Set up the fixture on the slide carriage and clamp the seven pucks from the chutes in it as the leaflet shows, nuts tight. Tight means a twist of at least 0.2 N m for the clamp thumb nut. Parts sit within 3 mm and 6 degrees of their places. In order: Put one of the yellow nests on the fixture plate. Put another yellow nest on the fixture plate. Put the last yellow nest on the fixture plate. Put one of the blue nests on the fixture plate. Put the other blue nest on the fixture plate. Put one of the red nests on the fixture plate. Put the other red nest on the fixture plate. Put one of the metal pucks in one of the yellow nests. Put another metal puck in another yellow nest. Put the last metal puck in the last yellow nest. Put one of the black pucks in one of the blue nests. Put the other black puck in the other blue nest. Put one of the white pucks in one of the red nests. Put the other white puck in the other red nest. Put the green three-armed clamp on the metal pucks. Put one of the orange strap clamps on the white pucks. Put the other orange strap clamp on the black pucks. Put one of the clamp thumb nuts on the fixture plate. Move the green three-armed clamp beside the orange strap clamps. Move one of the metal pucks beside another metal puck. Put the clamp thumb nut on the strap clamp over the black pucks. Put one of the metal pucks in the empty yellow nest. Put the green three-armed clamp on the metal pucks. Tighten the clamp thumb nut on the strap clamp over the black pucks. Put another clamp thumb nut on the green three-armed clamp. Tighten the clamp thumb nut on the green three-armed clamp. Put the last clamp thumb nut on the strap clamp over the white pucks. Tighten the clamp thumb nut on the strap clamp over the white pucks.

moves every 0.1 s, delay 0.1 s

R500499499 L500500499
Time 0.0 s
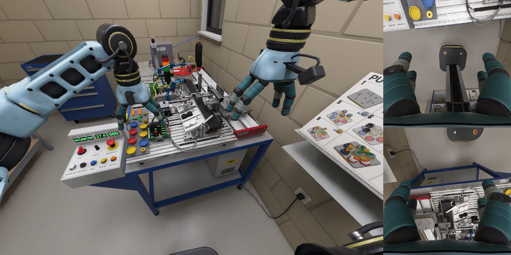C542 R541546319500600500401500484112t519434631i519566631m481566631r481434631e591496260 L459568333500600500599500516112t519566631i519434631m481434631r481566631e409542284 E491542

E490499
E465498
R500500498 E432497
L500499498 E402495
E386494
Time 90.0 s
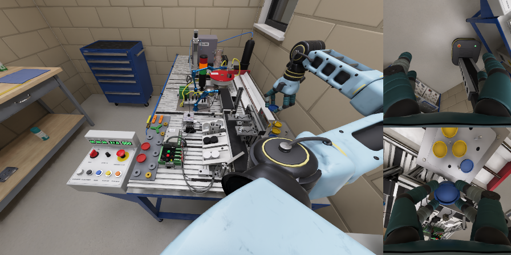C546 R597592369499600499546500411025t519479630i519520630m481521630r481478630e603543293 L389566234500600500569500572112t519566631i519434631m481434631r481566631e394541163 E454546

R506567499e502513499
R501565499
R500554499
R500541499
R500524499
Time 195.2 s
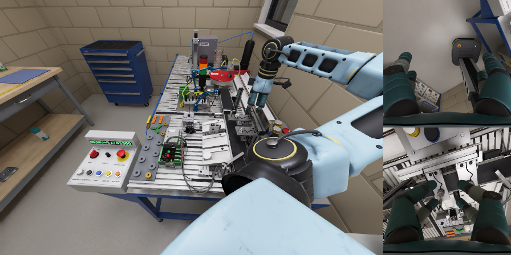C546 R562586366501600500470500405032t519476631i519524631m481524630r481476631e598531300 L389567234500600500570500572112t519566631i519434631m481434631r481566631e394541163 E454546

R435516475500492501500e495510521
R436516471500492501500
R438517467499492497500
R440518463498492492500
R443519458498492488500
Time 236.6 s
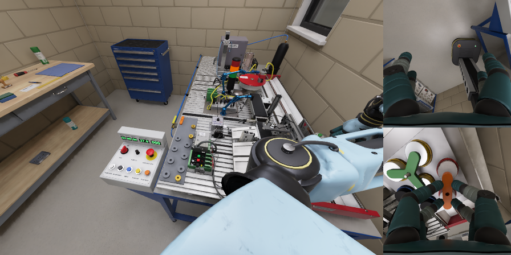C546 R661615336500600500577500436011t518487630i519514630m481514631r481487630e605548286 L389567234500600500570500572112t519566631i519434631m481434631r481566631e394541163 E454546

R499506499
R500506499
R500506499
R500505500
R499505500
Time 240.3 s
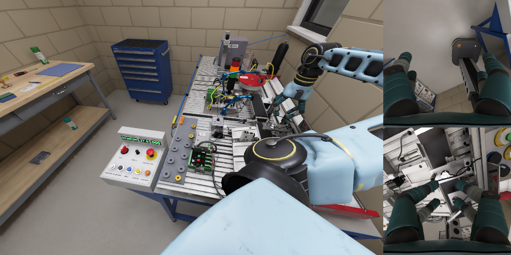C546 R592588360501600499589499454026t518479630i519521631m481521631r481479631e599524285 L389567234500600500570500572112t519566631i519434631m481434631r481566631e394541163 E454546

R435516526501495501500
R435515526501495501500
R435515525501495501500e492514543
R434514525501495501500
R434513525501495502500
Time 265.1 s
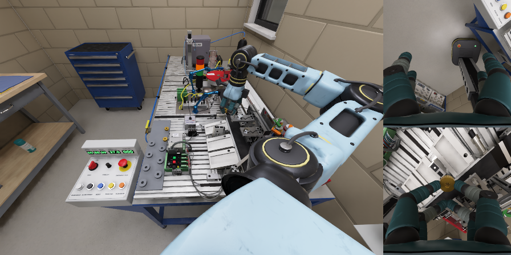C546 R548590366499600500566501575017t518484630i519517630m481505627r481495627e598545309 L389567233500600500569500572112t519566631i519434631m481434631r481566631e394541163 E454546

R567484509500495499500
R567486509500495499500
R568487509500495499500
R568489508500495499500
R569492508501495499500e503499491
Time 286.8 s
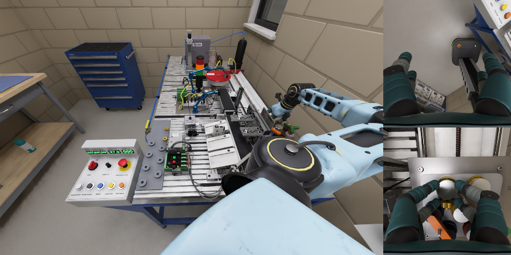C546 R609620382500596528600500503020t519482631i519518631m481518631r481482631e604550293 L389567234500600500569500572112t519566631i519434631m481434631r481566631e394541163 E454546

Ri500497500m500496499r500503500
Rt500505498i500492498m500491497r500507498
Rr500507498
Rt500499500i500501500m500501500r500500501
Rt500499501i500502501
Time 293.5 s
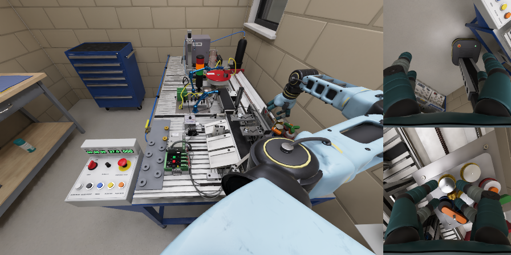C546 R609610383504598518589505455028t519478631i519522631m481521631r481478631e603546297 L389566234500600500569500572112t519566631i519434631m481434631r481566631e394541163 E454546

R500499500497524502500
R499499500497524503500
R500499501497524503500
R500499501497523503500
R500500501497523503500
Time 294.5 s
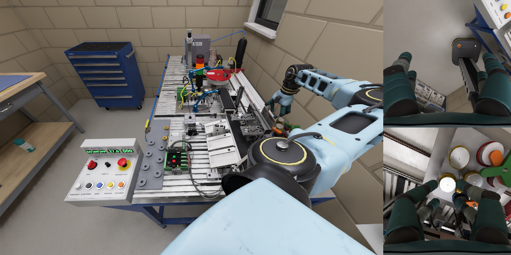C546 R609609384503600505538504408028t519478631i519522631m481521631r481478631e599544305 L389565234500600500570500572112t519566631i519434631m481434631r481566631e394541164 E454546

R500500500497523502500
R500501500497523503500
R500504501497520503500
R501507501498516502500
R500513500498510501500
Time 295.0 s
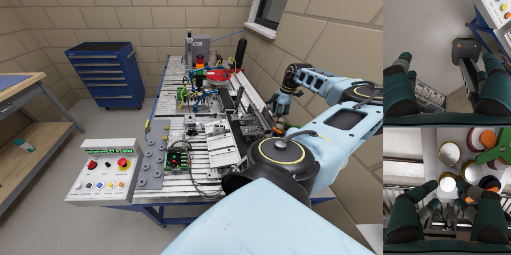C546 R609611384500600500508500400028t519478631i519522631m481521631r481478631e597545309 L389565234500600500570500572112t519566631i519434631m481434631r481566631e394541164 E454546

R500517499e498506504
R500513499500502500500e500507502
R500507499
hold
hold
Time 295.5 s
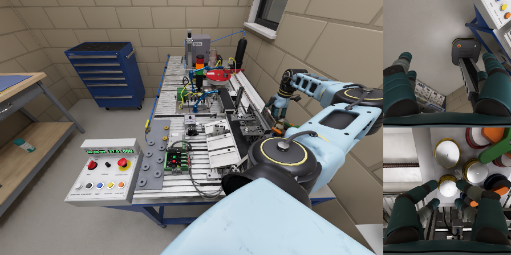C546 R609616384500600499503499400028t519478631i519522631m481521631r481478631e597548310 L389566234500600500569500572112t519566631i519434631m481434631r481566631e394541163 E454546

R500499498
hold
R500500498
R500502497
R501504496
R501506497
R500506498
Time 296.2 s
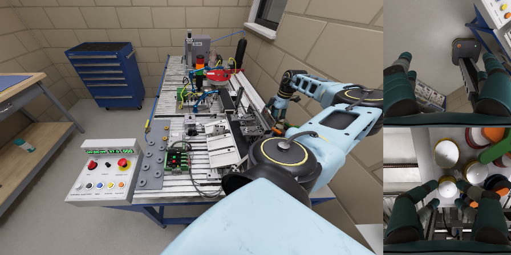C546 R609617384500600499503499400028t519478631i519522631m481521631r481478631e597548310 L389566234500600500569500572112t519566631i519434631m481434631r481566631e394541163 E454546

R500506499
R500506498
R500506498
R500505498
hold
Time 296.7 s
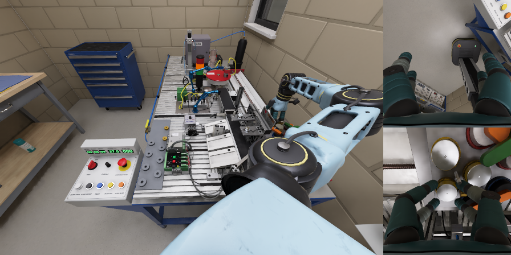C546 R609620384500600499503499400028t519478631i519522631m481521631r481478631e597548310 L389566234500600500570500572112t519566631i519434631m481434631r481566631e394541163 E454546

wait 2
R500499499
hold
Rt500504500i500495500m500496500r500505500
Rt500505500
Rt500505499i500492498m500493498r500508498
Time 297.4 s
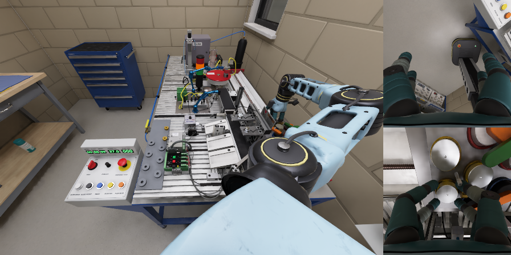C546 R609621384500600499503499400022t519481631i519519631m481519631r481481631e597548311 L389566234500600500570500572112t519566631i519434631m481434631r481566631e394541163 E454546

Rt500505500i500495500m500496500r500505500
Rt500501500i500497499m500498500r500503499
Rt500506499i500490497m500492498r500510497
Rt500510496i500483493m500484494r500517493
Rt500512495i500481492m500482492r500519492
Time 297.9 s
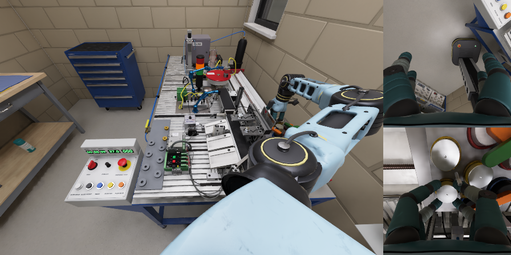C546 R609621384500600499503499400016t519484631i519516631m481516631r481484631e597548311 L389566234500600500570500572112t519566631i519434631m481434631r481566631e394541163 E454546

hold
Rt499509496
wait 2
R500490499
R500481499
R501472499
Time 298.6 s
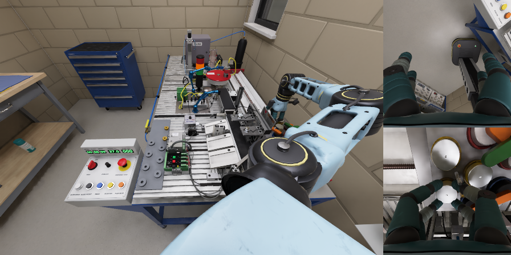C546 R609618384500600500503500400013t520486630i519515630m481515630r481484631e597548310 L389566233500600500569500572112t519566631i519434631m481434631r481566631e394541163 E454546

R502468499500499500500
R507474499500493500500
R512484499500486500500
R517494499500481500500
R520499499500479500500
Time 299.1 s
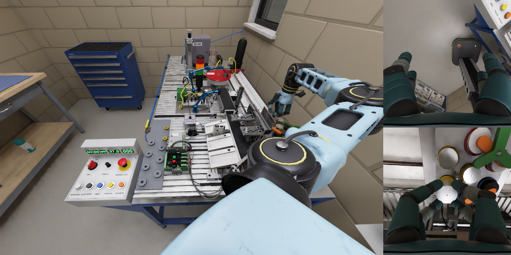C546 R613610384500600500515500401013t520486630i519515630m481515630r481484631e597546310 L389566234500600500570500572112t519566631i519434631m481434631r481566631e394541163 E454546

R521500499500479500500
R521500499500479500500
R521500499500479500500
R520502499501480500500
R516507498501484499500
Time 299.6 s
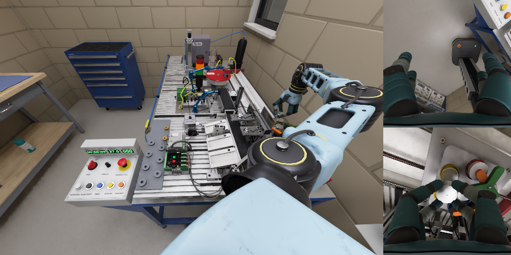C546 R622610384499600499545500411013t520486630i519515630m481515630r481484631e595548314 L389566234500600500570500572112t519566631i519434631m481434631r481566631e394541163 E454546

R511510499501490499500
R506509499
hold
hold
Rt498508497i501483493m501485494r501518492
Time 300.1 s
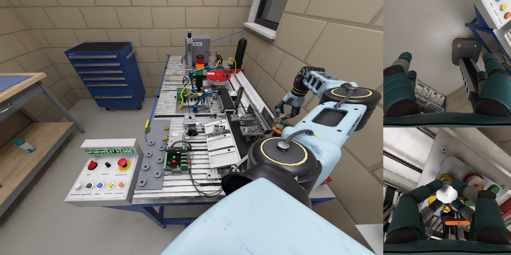C546 R624614384500600500552500415013t520486630i519515630m481515630r481484631e594549315 L389566233500600500570500572112t519566631i519434631m481434631r481566631e394541163 E454546

R499498498500500500500
Ri501483493m501485494r501518492
Ri501483493m501484493r501518492
R500500499
R500502499
R500504499
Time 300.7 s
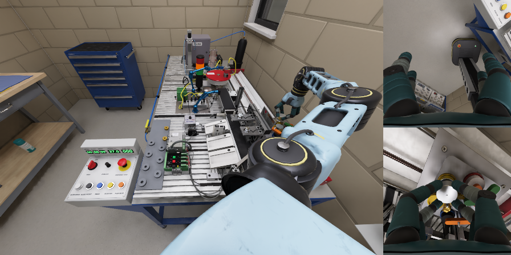C546 R624614384500600500552500415013t519486630i519515630m481515630r481485631e594549315 L389566234500600500570500572112t519566631i519434631m481434631r481566631e394541163 E454546

R499505498
R499505498
R500504498
R500503499
hold
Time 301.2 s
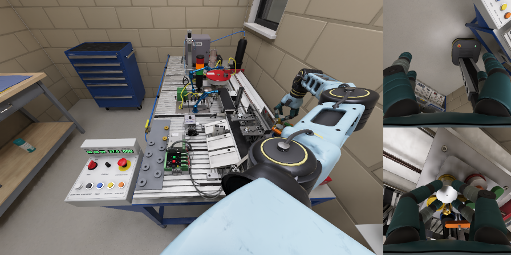C546 R624616384500600500552500415013t519486630i519515630m481515630r481485630e594550315 L389566234500600500570500572112t519566631i519434631m481434631r481566631e394541163 E454546

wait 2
R501501499t499507498i500487495m500488496r500513495
R501500499t500502499i500496498m500496498r500505498
R501499499t500499500i500501500m500501500r500499500
R500497499t500497500i500503500m500503500r500497500
R501489499t500495500i500504500m500505500r500495500
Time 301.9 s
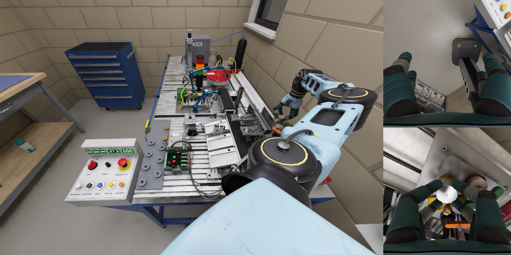C546 R624616385500600500552500415016t520484630i519517631m481517630r481483631e594550315 L389566234500600500569500572112t519566631i519434631m481434631r481566631e394541163 E454546

R501481498500499500500t499500500i500500499m500500499r500500499
R500480497500495500500t499494500i500507500m500506500r500493500
R498483496501489500500t499481501i500519501m500518501r500482501
R498490496501483500500t500470501i500530501m500530501r500470501
R498494496502480499500t500475500i500525500
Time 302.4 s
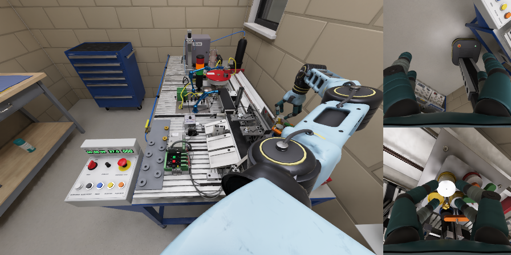C546 R624610384500600500559500419043t519470631i519529631m481528631r481471631e595547313 L389566234500600500570500572112t519566631i519434631m481434631r481566631e394541163 E454546

R498497496502478499500t500486500
R498498496502477499500
R498499495501477500500t500498500i500503500m500503500
R498499495501477500500
R497499495502477500500
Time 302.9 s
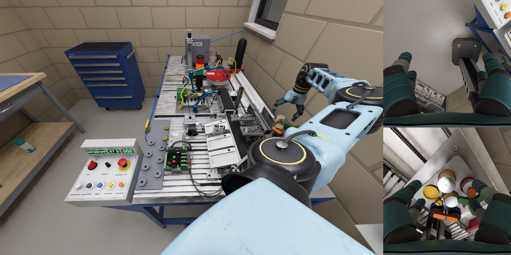C546 R623609383501600502582500442083t519450631i519549631m481549631r481451631e597546310 L389566234500600500570500572112t519566631i519434631m481434631r481566631e394541163 E454546

R497499496502477500500e505502492
R497499495502477499500
R497499495502476499500
R498499495502476499500
R498499496502477500500
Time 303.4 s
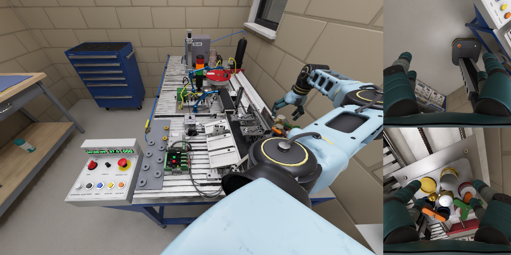C546 R622609382501600505596501473084t519450631i519550631m481550631r481450631e599546306 L389566234500600500570500572112t519566631i519434631m481434631r481566631e394541163 E454546

R498499496501477500500
R497499496501477500500
R497499495501477499500
R497499496502477499500
R498500496502478500500
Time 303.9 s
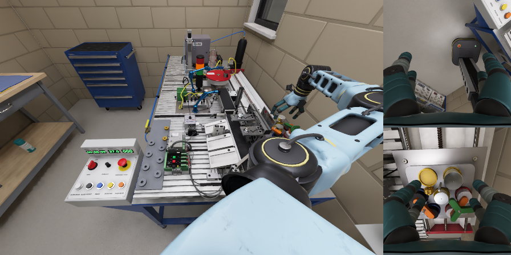C546 R621609381500600507600500507084t519450631i519550631m481550631r481450631e600546303 L389566234500600500570500572112t519566631i519434631m481434631r481566631e394541163 E454546

R499501496502480500500
R499504497501485500500e502506497
R499507497
R499506498500496500500
hold
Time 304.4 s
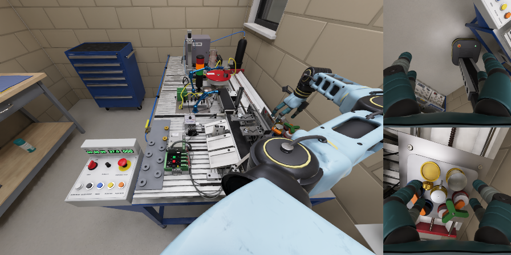C546 R620611380498600509595499530084t519450631i519550631m481550631r481450631e601548302 L389566234500600500569500572112t519566631i519434631m481434631r481566631e394541163 E454546

hold
hold
R499506498
R499513498
R499518498
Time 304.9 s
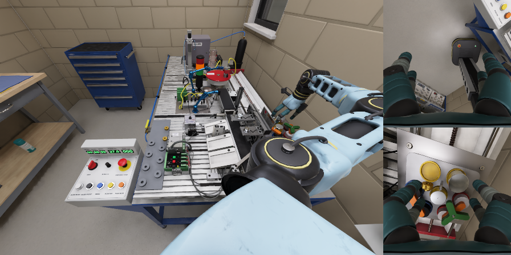C546 R620614380498600509595499531084t519450631i519550631m481550631r481450631e601548302 L389566234500600500569500572112t519566631i519434631m481434631r481566631e394541163 E454546

R499518498
R499512498
R499506498
hold
hold
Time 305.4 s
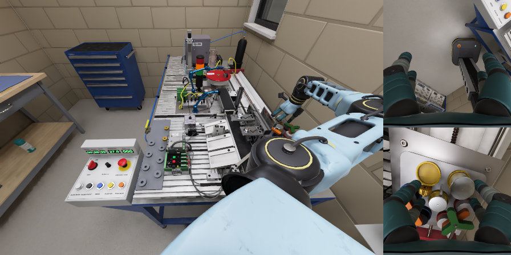C546 R620619379498600509595499531084t519450631i519550631m481550631r481450631e601549302 L389566234500600500569500572112t519566631i519434631m481434631r481566631e394541163 E454546

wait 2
R501501499
R501503499
R501504499
R500504499
R500505499
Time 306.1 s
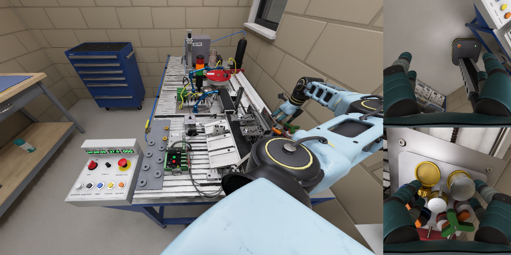C546 R620620379498600509595499531084t519450631i519550631m481550631r481450631e601550302 L389566234500600500570500572112t519566631i519434631m481434631r481566631e394541163 E454546

R500505499
hold
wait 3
R500499499
R500499500
R500500501
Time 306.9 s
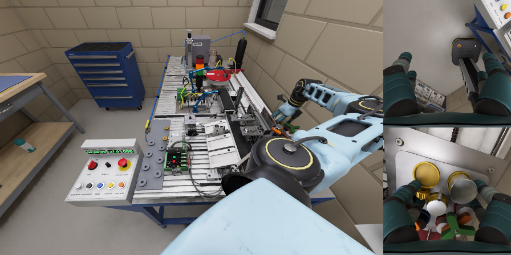C546 R620622379498600509595499531084t519450631i519550631m481550631r481450631e601550303 L389566234500600500570500572112t519566631i519434631m481434631r481566631e394541163 E454546

R499500502
R499500502
R500499502
R500499501
R500499501
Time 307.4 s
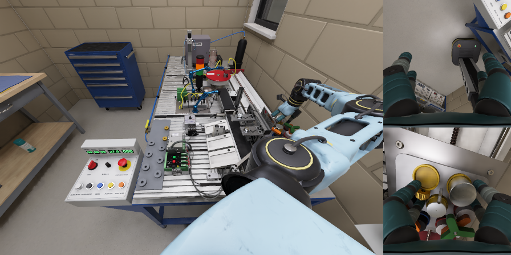C546 R620622381498600509595499531084t519450631i519550631m481550631r481450631e600550304 L389566234500600500570500572112t519566631i519434631m481434631r481566631e394541163 E454546

hold
R500500501
hold
hold
hold
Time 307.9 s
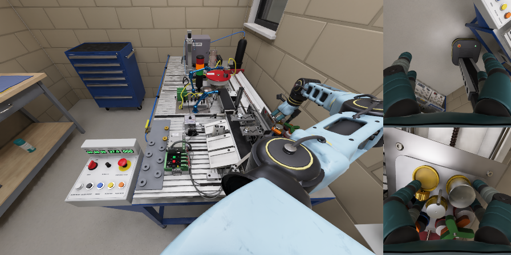C546 R620622381498600509595499531084t519450631i519550631m481550631r481450631e600551305 L389566234500600500570500572112t519566631i519434631m481434631r481566631e394541163 E454546

R500494498
R500488496
R500480495
R500475496
R500474497
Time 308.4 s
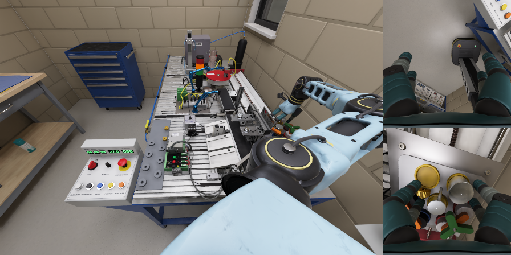C546 R620618380498600509595499531084t519450631i519550631m481550631r481450631e601549303 L389566234500600500570500572112t519566631i519434631m481434631r481566631e394541163 E454546

R500477498
R500485498
R500492499
hold
hold
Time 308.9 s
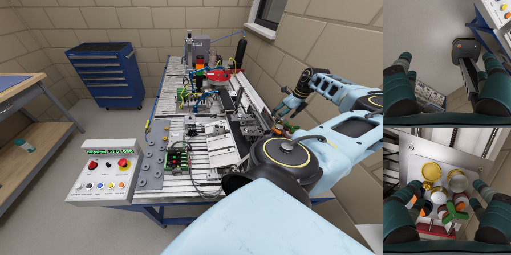C546 R620611380498600509595499531084t519450631i519550631m481550631r481450631e601547302 L389566234500600500570500572112t519566631i519434631m481434631r481566631e394541163 E454546

hold
R498499499500501499500t500512500i500488500m500488500r500511500
R496499499500503499500
R495499499500504499500t500512500i500489500m500489500r500511500
R494498499500505499500t500512500i500489500m500489500r500511500e501503497
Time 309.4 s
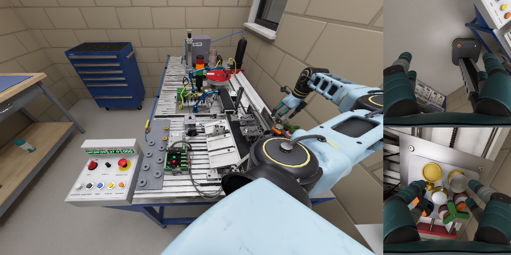C546 R619611380499600509596498528062t519461631i519540631m481540631r481459631e601547302 L389566234500600500569500572112t519566631i519434631m481434631r481566631e394541163 E454546

R494498499500505499500t500512500i500488500m500488500r500511500e501503498
R494498499501504499500t500512500i500488500m500488500r500512500e501499496
R494498499501504499500t500512500i500488500m500488500r500512500e501498498
R494499499500504498500t500505500i500489500m500493500r500512500
R494499499500505498500t500505500i500494500m500494500r500506500
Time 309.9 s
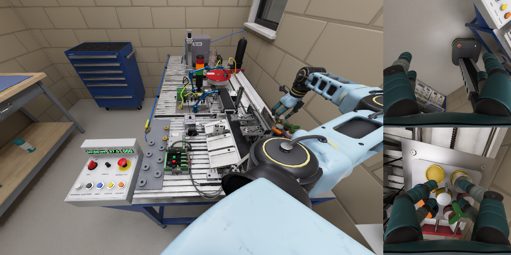C546 R616610381502600509597496522029t519479631i519523631m481524631r481476632e601546301 L389566234500600500570500572112t519566631i519434631m481434631r481566631e394541163 E454546

R494499500500505499500t500501499i500498499m500498499r500502499
R495498500500505499500t500506499i500494498m500492498r500506498
R494498499500504499500t500501500i500499500m500499500r500502500
R494499499500504499500t500504499i500492498m500493498r500508498
R494499499500504499500t500498501i500501501m500501501r500500501
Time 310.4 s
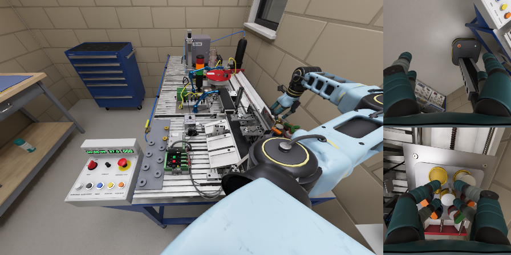C546 R614610381504600509599494516019t519482631i519518630m481519630r481482631e601545301 L389566234500600500570500572112t519566631i519434631m481434631r481566631e394541163 E454546

R495499499500505499500
R494498499500505498500m500502501
R495498499500504498500t500499500
R494498500500504499500r500499500
R494499500500504499500
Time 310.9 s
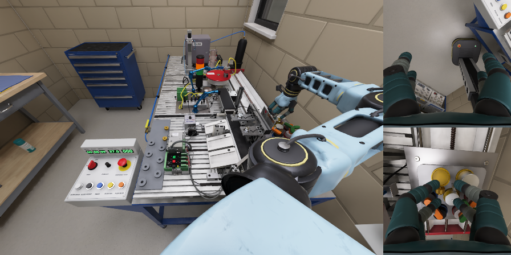C546 R612610381507599508599492509022t519481631i519519631m481519631r481481631e601544301 L389566234500600500570500572112t519566631i519434631m481434631r481566631e394541163 E454546

R494499499500505499500
R494499499500505499500
R494498499500504499500
R494498499500504498500
R495499499500504498500
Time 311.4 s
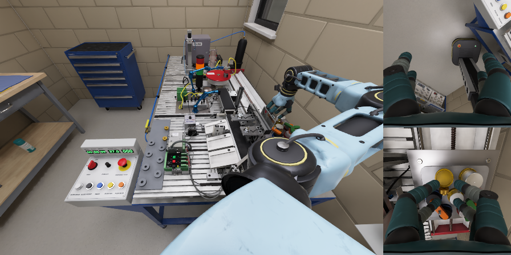C546 R609609381509599507600490503022t519481631i519519631m481519631r481481631e601544301 L389566234500600500570500572112t519566631i519434631m481434631r481566631e394541163 E454546

R495499499500505499500
R495499499500504499500
R496499499500503499500
hold
R499499499
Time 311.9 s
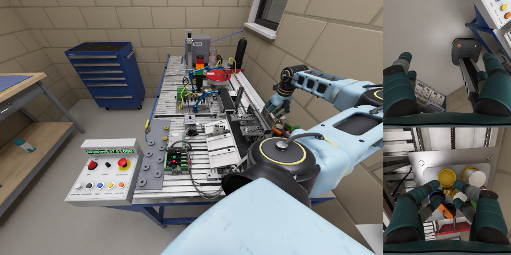C546 R607609381512599507599489497022t519480631i519519631m481519631r481481631e601543302 L389566234500600500570500572112t519566631i519434631m481434631r481566631e394541163 E454546

hold
hold
R501506499
R502513500
R503517500
R503517501
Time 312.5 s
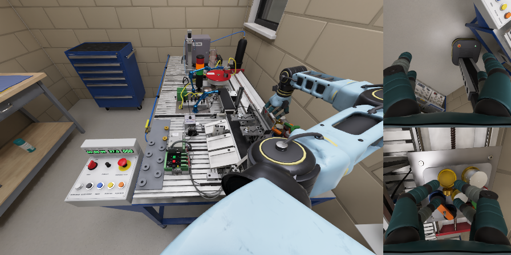C546 R608612382512599507599489497022t519481631i519519631m481519631r481481631e600544303 L389566234500600500570500572112t519566631i519434631m481434631r481566631e394541163 E454546

R502512500
R501506499
hold
hold
hold
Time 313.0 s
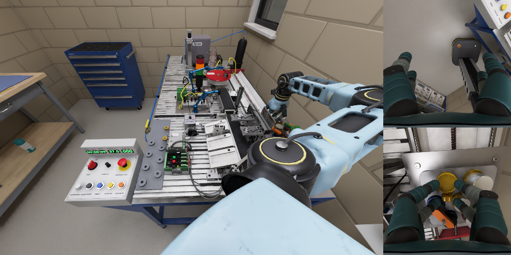C546 R608616382512599507599488497022t519480631i519519631m481519631r481481631e600544304 L389566234500600500569500572112t519566631i519434631m481434631r481566631e394541163 E454546

R500500499
R501502499
R501505499
R501506498
R501506498
R500505499
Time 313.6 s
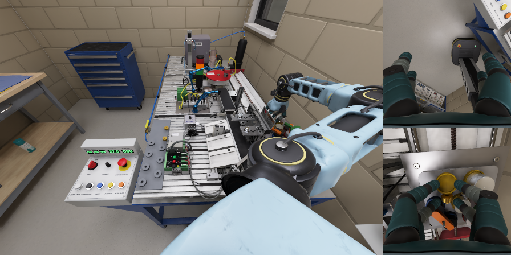C546 R609618382512599507599488497022t519481631i519519631m481519631r481481631e600545304 L389566234500600500570500572112t519566631i519434631m481434631r481566631e394541163 E454546

R500505499
R500505499
R501505499
R501504499
R501503499
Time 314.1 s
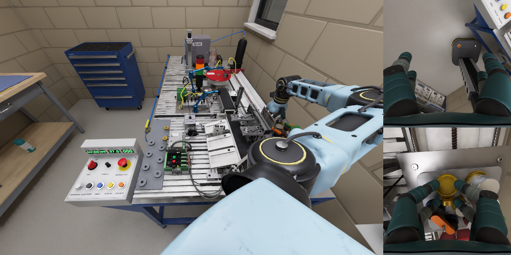C546 R609620382512599507599489497022t519481631i519519631m481519631r481481631e600545305 L389566234500600500570500572112t519566631i519434631m481434631r481566631e394541163 E454546

R501502499
R500502499
R500501499
hold
hold
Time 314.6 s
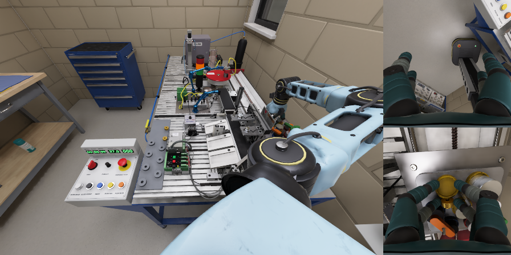C546 R609621382512599507599489497023t519480631i519519631m481519631r481481631e600545305 L389566234500600500570500572112t519566631i519434631m481434631r481566631e394541163 E454546

hold
Rt500505500i500495500r500505500
hold
Rt499500500i500495500r500505500
Rt500503498i500497498m500495498r500504498
